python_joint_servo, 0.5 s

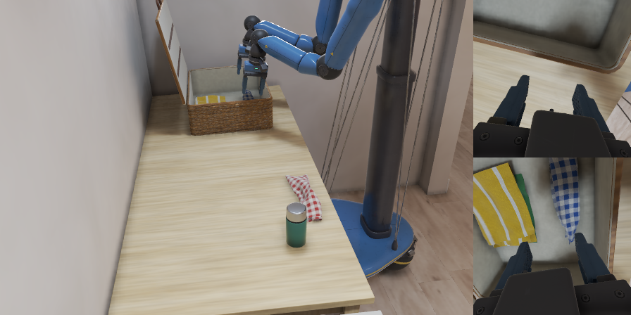R joints 22 1 111 4 -104 70, 446 -348 202, 17 0 -99, -99 1 -17, 62. L joints -45 18 89 -7 -100 -47, 447 -110 202, 17 1 -98, -98 0 -17, 62. Torso joints 831. Base. Camera 638 1617 926, -5 -85 -52, -99 10 -6
right.servo_j([0.384, 0.025, 1.943, 0.069, -1.810, 1.219])
right.gripper.move(0.062)
left.servo_j([-0.783, 0.318, 1.558, -0.129, -1.753, -0.822])
left.gripper.move(0.062)
torso.move(0.831)
base.move(0.000, 0.000, 0.000)

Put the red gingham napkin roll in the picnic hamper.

right.servo_j([0.393, 0.027, 1.937, 0.073, -1.808, 1.211])
left.servo_j([-0.788, 0.324, 1.548, -0.132, -1.752, -0.817])
base.move(0.000, 0.128, 0.002)
